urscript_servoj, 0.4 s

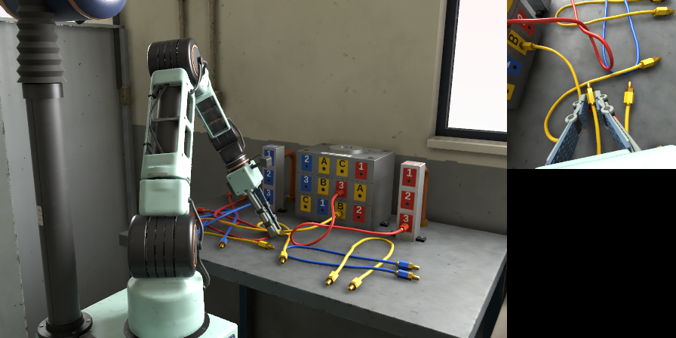R joints -37 29 -14 100 -28 58 111, 523 89 31, 17 -47 -87, -94 -35 0, 16. Torso joints 248. Base. Camera -515 -555 474, 81 55 -23, 56 -83 0
servoj([-0.6477, 0.5027, -0.2411, 1.7454, -0.4869, 1.0094, 1.9341])
rq_move(225)
set_torso([0.248])
set_base([0.000, 0.000, 0.0000])

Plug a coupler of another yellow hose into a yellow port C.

servoj([-0.6359, 0.4005, -0.2118, 1.7514, -0.5443, 0.9899, 1.7320])
rq_move(255)
